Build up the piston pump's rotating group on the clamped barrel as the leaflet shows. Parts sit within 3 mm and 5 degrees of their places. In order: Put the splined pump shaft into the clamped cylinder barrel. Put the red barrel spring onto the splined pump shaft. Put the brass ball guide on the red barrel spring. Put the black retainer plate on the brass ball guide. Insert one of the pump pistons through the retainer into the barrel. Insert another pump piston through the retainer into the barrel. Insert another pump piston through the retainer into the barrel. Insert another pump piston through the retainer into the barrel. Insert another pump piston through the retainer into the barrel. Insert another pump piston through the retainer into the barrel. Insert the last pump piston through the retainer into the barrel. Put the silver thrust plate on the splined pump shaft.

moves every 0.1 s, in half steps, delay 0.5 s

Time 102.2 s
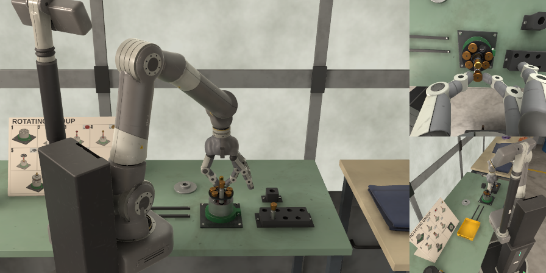C526 R516730639503600500600497501016t500479675i530595676m500519678r470596676e458604580

Rt500508497m500486495
Rt500499500m500499500
R499500498t500498500m500501500
R500496500t500497500m500502500
R500490500t500497500m500503500
R500482500t500497500
R502476499501500502500t500498500
R502476499499500503500t500503501i500530481m500495500r500529481
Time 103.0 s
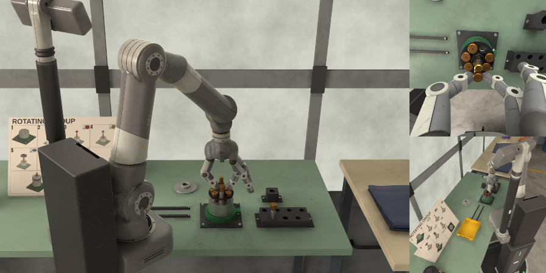C526 R516733638503600500600497501017t500479675i530595676m500520678r470596676e459604581

R503480501499500503500
R501484502500500504500
R501490502t500505500m500495500
R502496499t500506500m500495500
Rm500495500
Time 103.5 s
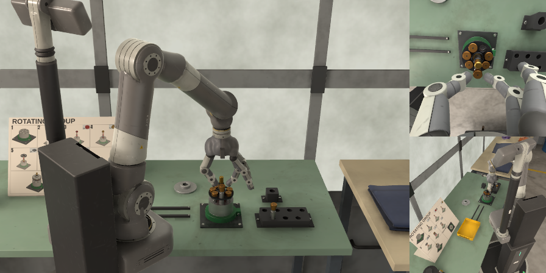C526 R516728638502600500600498501025t500475675i530595676m500523678r470597676e458604579

R500502500t500505500m500495500
Rt500505500m500495500
R500504500t500505500m500495500
R500506500t500505500m500495500
R500508500t500505500m500496500
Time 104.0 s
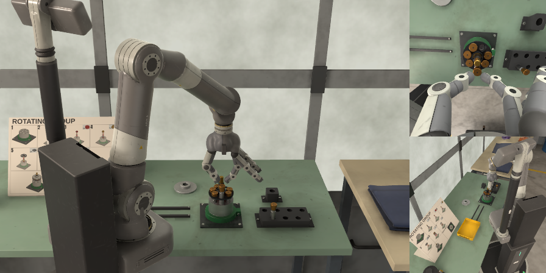C526 R516725639500600500600500501011t500481676i530624657m500515678r470623659e458604579

R500514500t500505498i500499500m500493497r500501499
R500522500t500511495i500496503m500483492r500498502
R500528500t500506497i500492506m500490496r500490508
R499538498i500492506r500492507
R499544498t500507498i500492506m500491497r500496503
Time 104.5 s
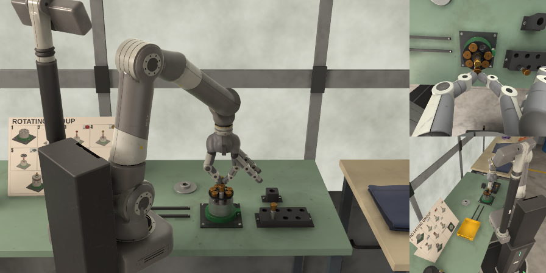C526 R516727639500600500600500501000t500488676i530624657m500509679r470623659e458604579

R499544498t500508497i500494505m500490496
R497540499i500495504m500489496
R497534499t500509496i500495503m500487495r500499501
R497524499t500510496m500486495r500497502
R499520498i500497502m500486494
